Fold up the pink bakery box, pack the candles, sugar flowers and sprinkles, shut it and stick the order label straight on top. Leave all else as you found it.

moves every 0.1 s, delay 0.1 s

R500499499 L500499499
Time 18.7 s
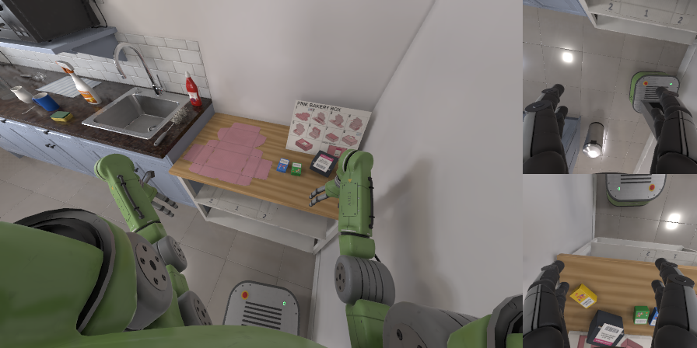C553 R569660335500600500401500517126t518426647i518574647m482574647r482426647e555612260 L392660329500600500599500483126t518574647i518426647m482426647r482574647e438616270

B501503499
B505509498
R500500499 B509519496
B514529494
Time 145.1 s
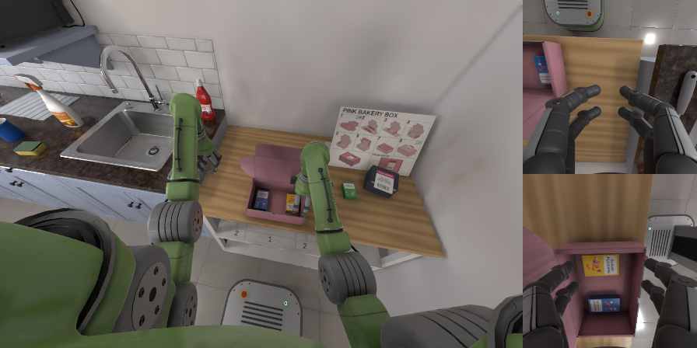C553 R538654337500600500483500401100t518442647i518558647m482558647r482442647e547613263 L447631360500600500401500517026t518521647i518479647m482479647r482521647e451597288

hold
hold
hold
R521500487500499500500t500495500i500505500m500505500r500495500
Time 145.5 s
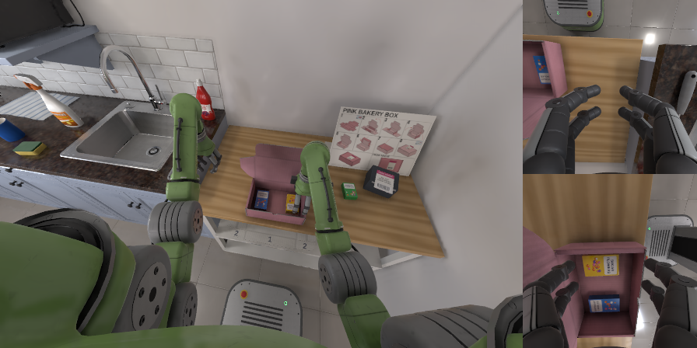C553 R538654336500600500483500401100t518442647i518558647m482558647r482442647e547613263 L447631360500600500401500517026t518521647i518479647m482479647r482521647e451597288

R542500476500498500500e512502476
R553499476500497500500
R556499483500497500500
R557500496500497500500
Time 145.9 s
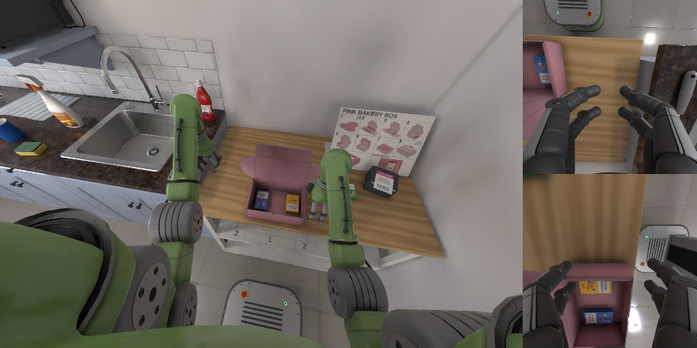C553 R557655329499600500487500401109t518437647i518562647m482562647r482437647e552615255 L446632360500600500401500517026t518521647i518479647m482479647r482521647e451597288

R557499507500497499500
R555498519500497499500e518495526
R551499526500497499500e521492533
R548499532
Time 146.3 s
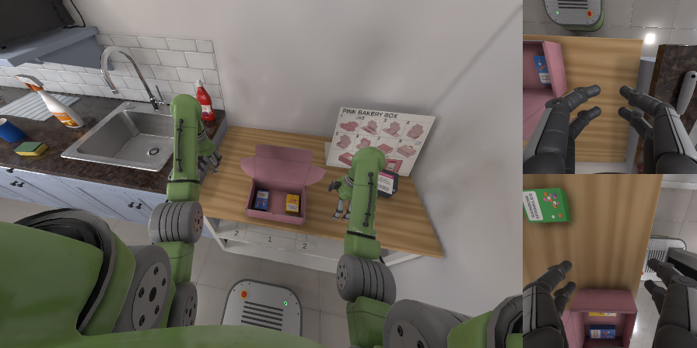C553 R580655335499600499491499400109t518437647i518563647m482562647r482437647e559613264 L447632360500600500401500517026t518521647i518479647m482479647r482521647e451597288

R545499536501498499500
R542498539501497499500
R538499540501497499500
R533499539502497499500
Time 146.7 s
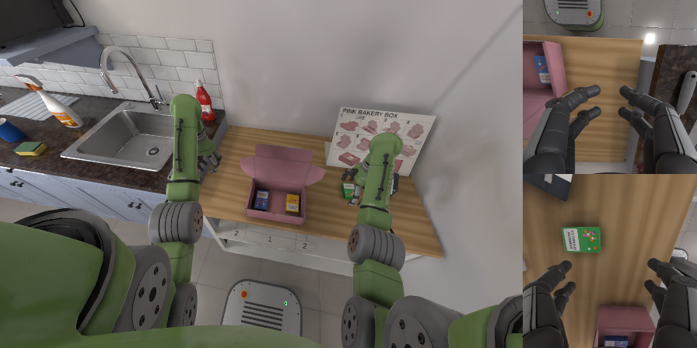C553 R597655351499600499495499400109t518437647i518563647m482562647r482437647e569608281 L446632360500600500401500517026t518521647i518479647m482479647r482521647e450597287

R527498534502498499500
R516498520e511493520
R506498507e504500507
Re500503501
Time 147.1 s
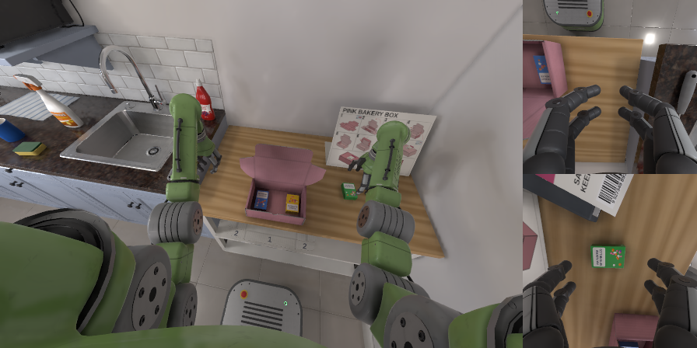C553 R605654360499600500497500400109t518437647i518563647m482562647r482437647e575604290 L446631359500600500401500517026t518521647i518479647m482479647r482521647e450596287

hold
hold
R499499500
R499499501
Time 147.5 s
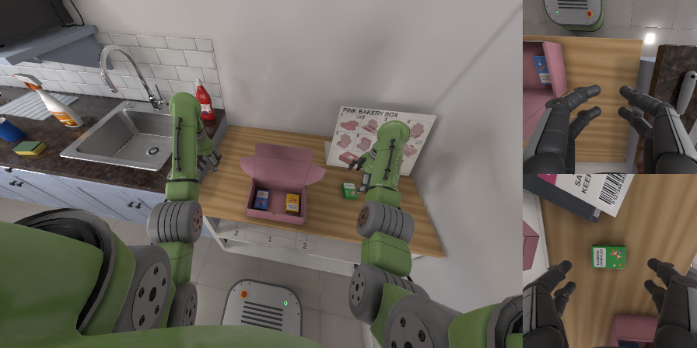C553 R605654360500600500497500400109t518437647i518563647m482562647r482437647e575604290 L446631360500600500401500517026t518521647i518479647m482479647r482521647e450596287

R499500501
hold
R499499499
hold
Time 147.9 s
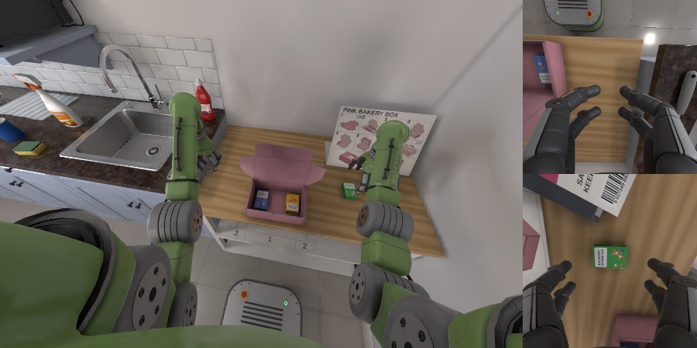C553 R605654360500600500497500400109t518437647i518563647m482562647r482437647e575604290 L446631359500600500401500517026t518521647i518479647m482479647r482521647e450596287

hold
R499523500500501500500t500506500i500495500m500496500r500505500
R499545500500502500500t500512500i500489500m500490500r500510500
R499548499t500512500i500488500m500489500r500511500
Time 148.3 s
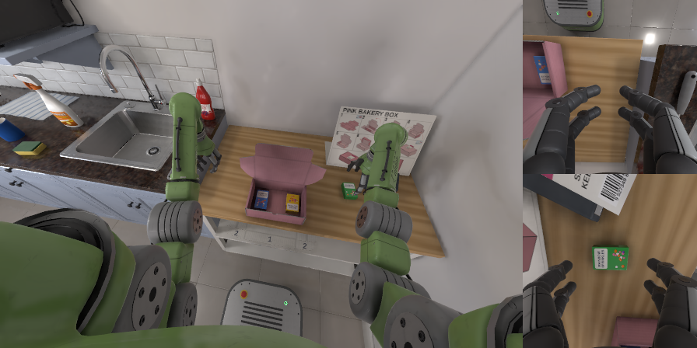C553 R605663361499600500495500400099t518443647i518558647m482558647r482442647e575608290 L446631360500600500401500517026t518521647i518479647m482479647r482521647e451596288

R500536500i500489500m500489500r500511500
R499528500t500504500i500488500m500489500r500511500
R499523499t500503500i500495500m500491500r500510500
R499513499t500505500i500501500m500496500r500504500
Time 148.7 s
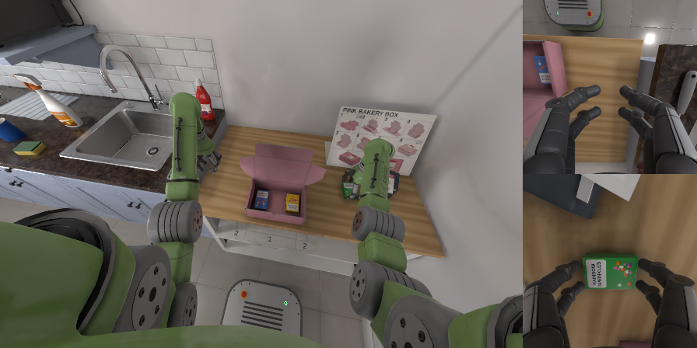C553 R605676361499600500495500400079t518451647i518546647m482546647r482453647e574612290 L446631359500600500401500517026t518521647i518479647m482479647r482521647e450596287

Rt500507500i500502500m500501500r500499500
Rt500498500i500494500m500495500r500505500
Rt500501500i500487499m500488499r500512499
Rt500504500i500483499m500483499r500516499
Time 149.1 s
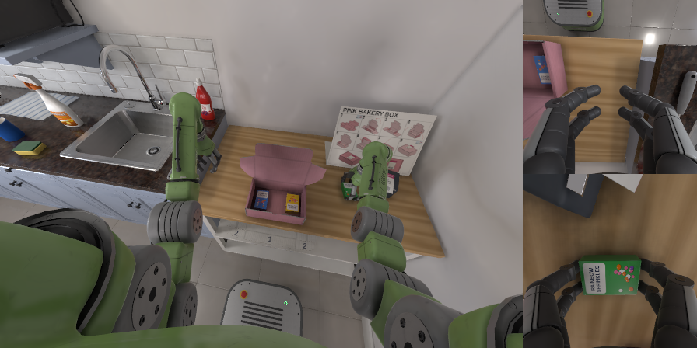C553 R605678361500600500495500400077t518452647i518546647m482545647r482453647e574613290 L446631359500600500401500517026t518521647i518479647m482479647r482521647e450596287

Rm500485499
Ri500487499m500487499
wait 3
R500499498
hold
R500499498500501500500
hold
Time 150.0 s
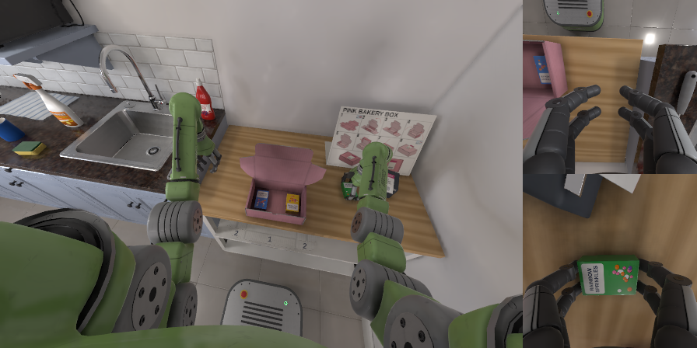C553 R605678361500600500494500400075t518453647i518544647m482544647r482453647e574613290 L446631359500600500401500517026t518521647i518479647m482479647r482521647e450596287

hold
R500476499
R499453499
R497443496500499499500
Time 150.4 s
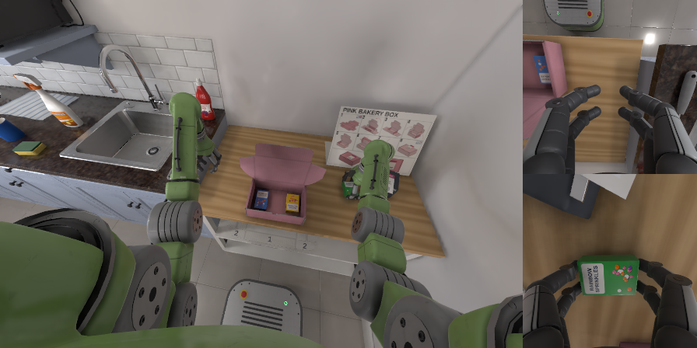C553 R605669361500600501494501400075t518453647i518544647m482544647r482453647e574610289 L446631359500600500401500517026t518521647i518479647m482479647r482521647e450596287

R491451489
R481466479499500500500
R470482469499502500500
R464493460
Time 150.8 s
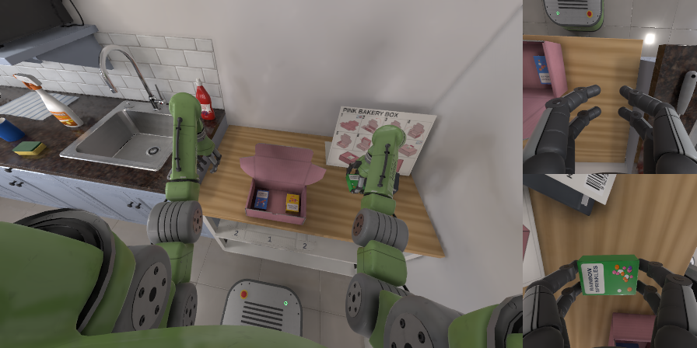C553 R598654353501600500493500400075t518453647i518544646m482544647r482453647e569609282 L446631359500600500401500517026t518521647i518479647m482479647r482521647e450596287

R461498456499502500500
R458500456
R457501459499502501500
R453501464
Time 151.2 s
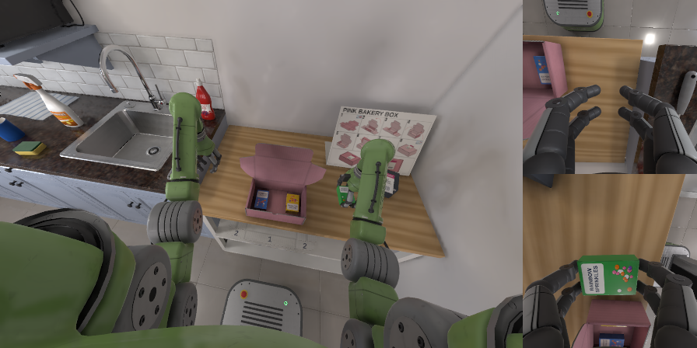C553 R579654334501600501490501400075t518453647i518544646m482544647r482453647e559613265 L446631360500600500401500517026t518521647i518479647m482479647r482521647e451596288

R449501471499502501500
R446501480
R443501488499502501500
R442501498499502501500
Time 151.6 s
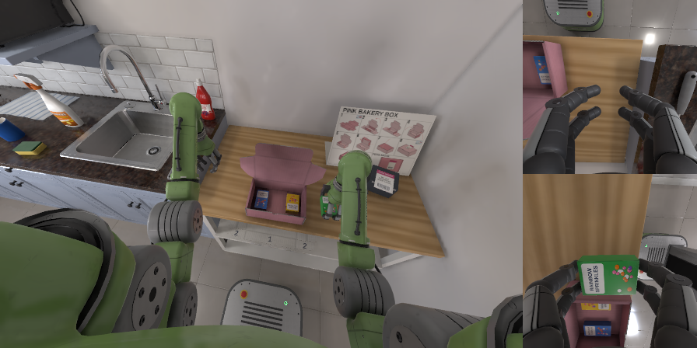C553 R559655328501600500488501401075t518453647i518544646m482544647r482453647e552613253 L447631360500600500401500517026t518521647i518479647m482479647r482521647e451596288

R442501505499502501500
R443500511
R444499516500502501500m500488499
R448500518
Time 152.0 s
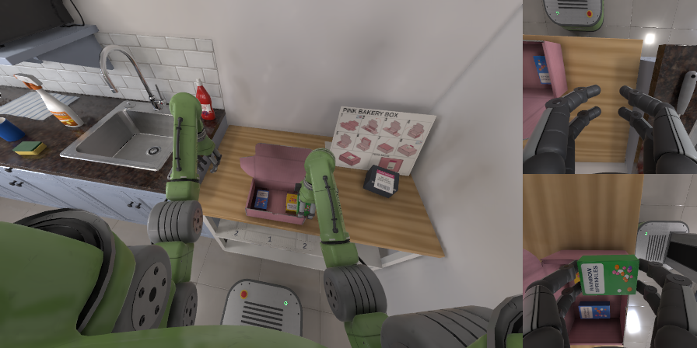C553 R536655332501600499486499401075t518453647i518544646m482544647r482453647e546611258 L447631360500600500401500517026t518521647i518479647m482479647r482521647e451596288

R453500518501502501500
R458499517
R464499516
R478499510
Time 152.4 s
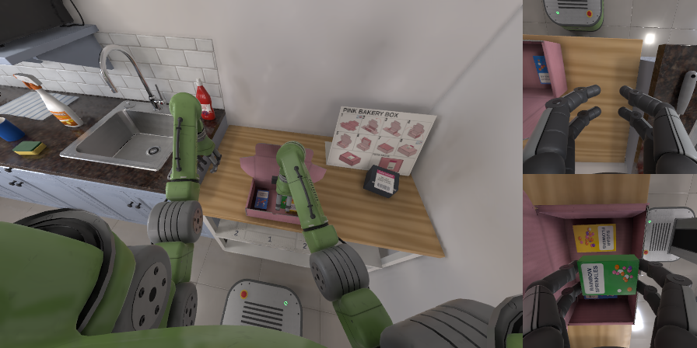C553 R518656339501600500484500401075t518453647i518544646m482544647r482453647e540608267 L447631360500600500401500517026t518521647i518479647m482479647r482521647e451596288

R492499503
hold
hold
hold
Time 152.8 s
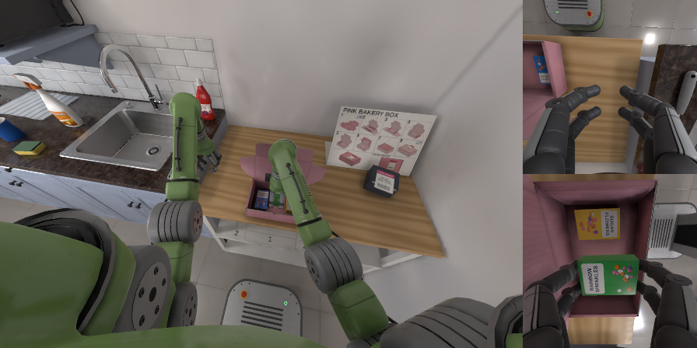C553 R516655340500600500484500401075t518453647i518544646m482544647r482453647e539608268 L447631360500600500401500517026t518521647i518479647m482479647r482521647e451596288

R501499499500501500500
R502507505
R504520516
R504533518
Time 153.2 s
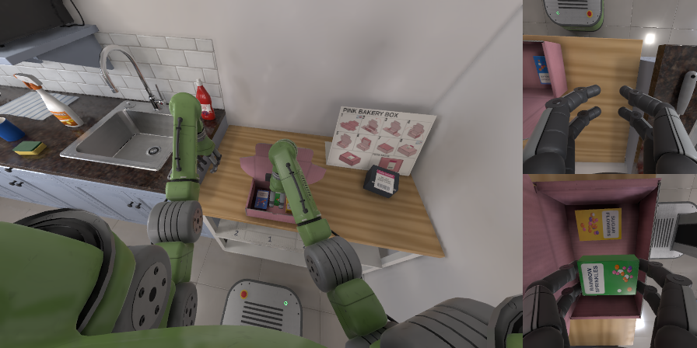C553 R516659343500600499483500401075t518453647i518544646m482544647r482453647e539610271 L447631360500600500401500517026t518521647i518479647m482479647r482521647e451596288

R503541510
R501538502
R501525498
R500513498
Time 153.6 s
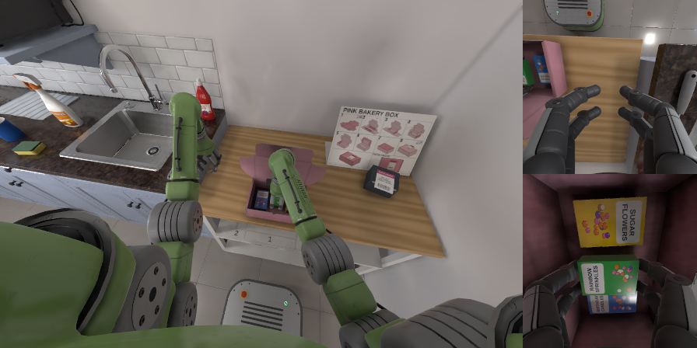C553 R517674346500600499483499401075t518453647i518544646m482544647r482453647e539616272 L447631359500600500401500517026t518521647i518479647m482479647r482521647e451596287

R501508498
R500505499
hold
hold
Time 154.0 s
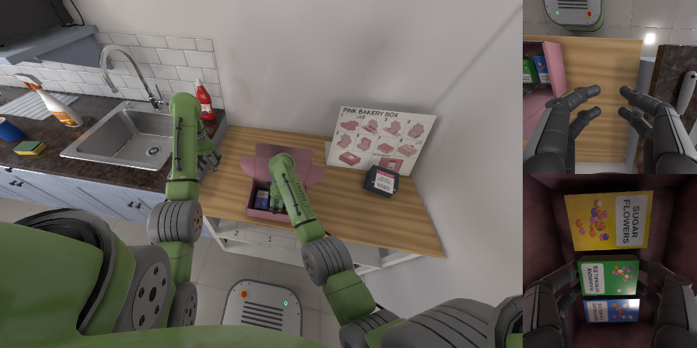C553 R517677346500600500483500401075t518453647i518544646m482544647r482453647e539617272 L447631360500600500401500517026t518521647i518479647m482479647r482521647e451596288

hold
hold
hold
R501499499
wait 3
Rt500503500i500494500m500494500r500508500 L503499501506510498500
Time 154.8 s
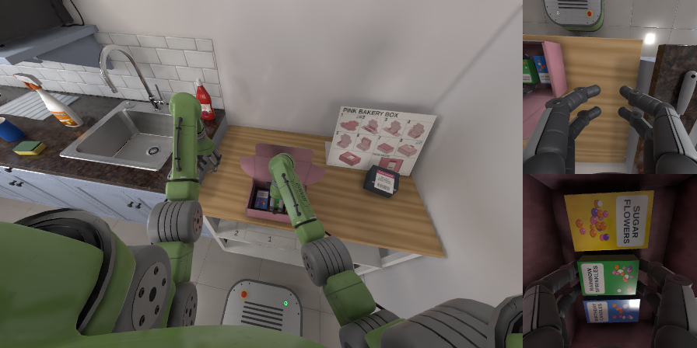C553 R517677346500600500483500401075t518453647i518544646m482544647r482453647e539617272 L447631360500600500401500517026t518521647i518479647m482479647r482521647e451596288

Rt500501500i500500501m500500501r500500501 L505500504512520495500
Rt500499500i500501500m500501500r500499500 L506500505514524494500
R501499498t500498500i500501500m500501500r500499500 L505500506514524494500
Rt500497500i500502500m500502500r500498500 L505500506514524492500e494516493
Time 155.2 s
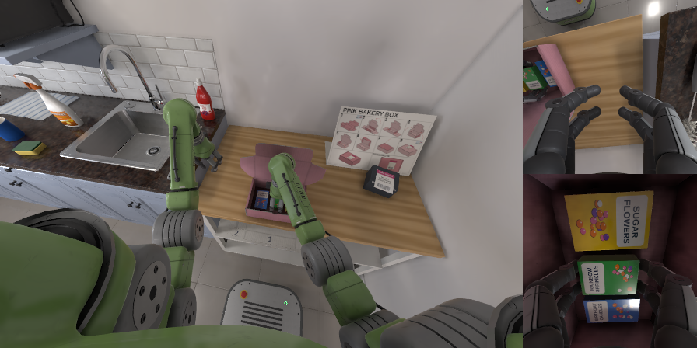C553 R517677346500600500483500401079t518451647i518546647m482546647r482451647e539617272 L449631363510598516411501546026t518521647i518479647m482479647r482521647e449607285

Rt500497500i500502500m500503500r500498500 L506500507513524490500e492507492
Rt500493500i500510500m500510500r500492500 L506499507512524490500e492504496
R500495499t500495500i500509500r500494500 L505500507511525490500
R500475499 L505499508510525488500
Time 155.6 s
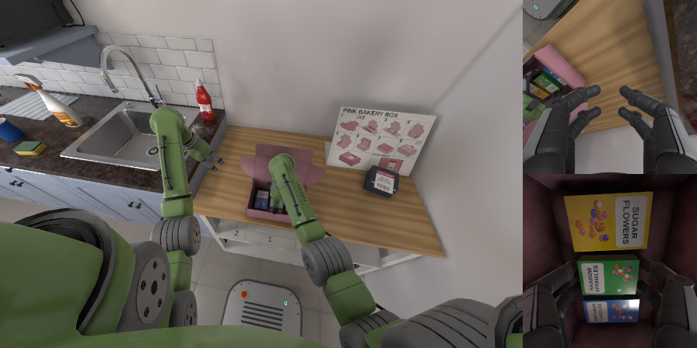C553 R517676346500600500483500401092t518445647i518553647m482553647r482445647e539617272 L452631366531592525434502575026t518521647i518479647m482479647r482521647e446610283

R502455498 L505499508509524487500
R507448492 L505500508508524486500
R514453483500500501500 L506500507507524486500
R527463475500499505500 L506500507505522487500
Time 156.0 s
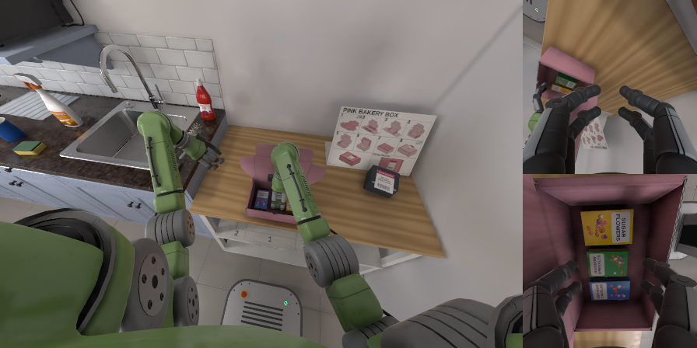C553 R520657343500600501483501401095t518445647i518555647m482556647r482444647e541609269 L455631370557580519464503593026t518521647i518479647m482479647r482521647e441609289

R540472471500497509500e522496472 L506500506504520488500
R547478472500495512500e523501474 L505499506503518488500
R549480476500495513500e521502481 L505499506502518488500
R543482481499496512500e517501490 L505500507501518489500
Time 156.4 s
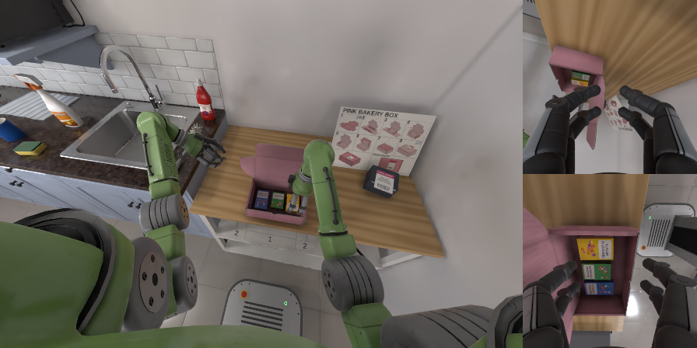C553 R537648332484599502488500401095t518445647i518555647m482556647r482444647e549610258 L457632373574568504492503600026t518521647i518479647m482479647r482521647e436604299

R534485485499497509500 L504501507501516490500
R520490491 L503500504501510493500
R507496495499499501500
hold
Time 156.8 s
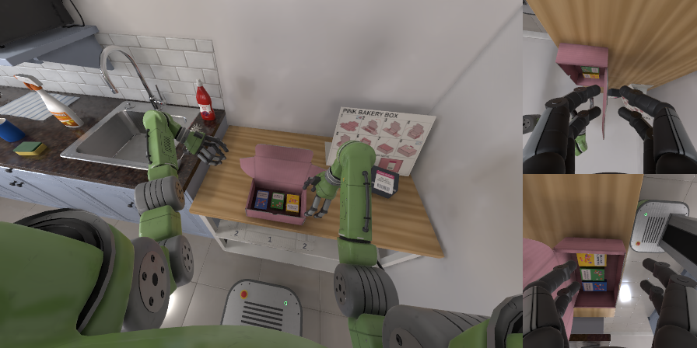C553 R546644328476597501491498400095t518445647i518555647m482556647r482444647e553608255 L458632374580560492509502600026t518521647i518479647m482479647r482521647e433599306

R501500498
hold
hold
hold
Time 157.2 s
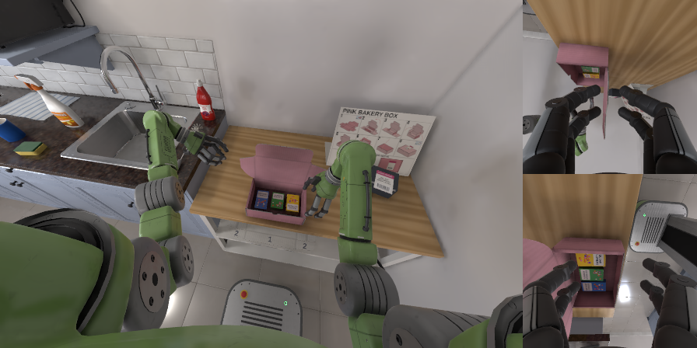C553 R546644328476597500492498400095t518445647i518555647m482556647r482444647e553608256 L458632374580560493508501600026t518521647i518479647m482479647r482521647e433600306

R501500500 L502499499
R501500499
hold
hold
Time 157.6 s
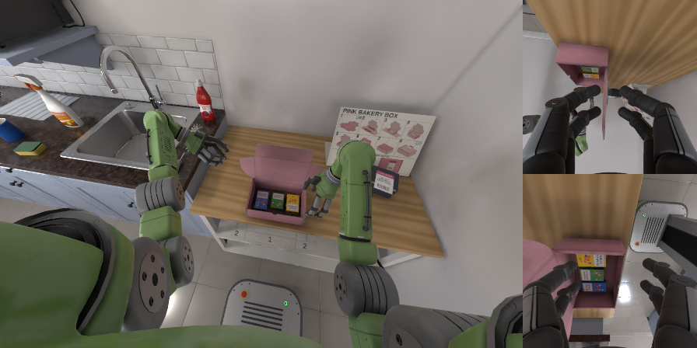C553 R546644328476597500492498400095t518445647i518555647m482556647r482444647e553608256 L458632374580560493508501600026t518521647i518479647m482479647r482521647e434600306

hold
R501497499 L501497499
R501491499e500492501 L501490499e500490501
R501483499e500484501 L501481498e500481501
R500475499e500477501 L500474498e500475501
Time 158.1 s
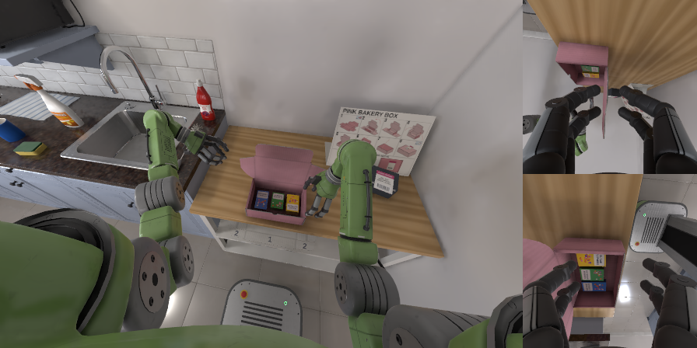C553 R546643328476597500491498400095t518445647i518555647m482556647r482444647e553607256 L459631374580560493508502600026t518521647i518479647m482479647r482521647e434597306

R500472498e500474501 L500473498e500475502
R500473498e500474501 L500473498e500475502
R501477499e500477501 L501477499e500477502
R501484499e500483501 L501483499e500482502
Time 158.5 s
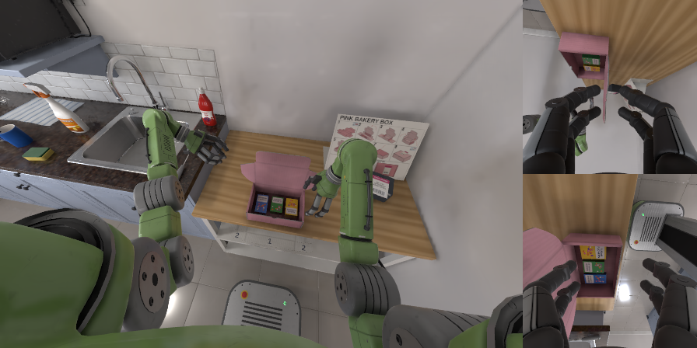C553 R546643328476597500492498400095t518445647i518555647m482556647r482444647e553606256 L458630374580560493508501600026t518521647i518479647m482479647r482521647e434597306

Re500492501 Le500491502
hold
R500499499
hold
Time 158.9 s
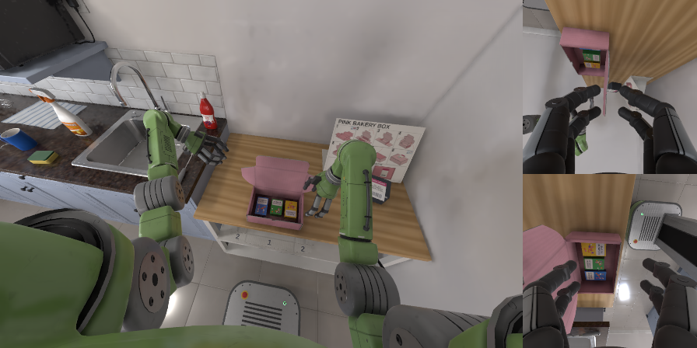C553 R546643328476597500492498400095t518445647i518555647m482556647r482444647e553608256 L459631374580560493508502600026t518521647i518479647m482479647r482521647e434599306

hold
B499500499
B491503493
B477509484
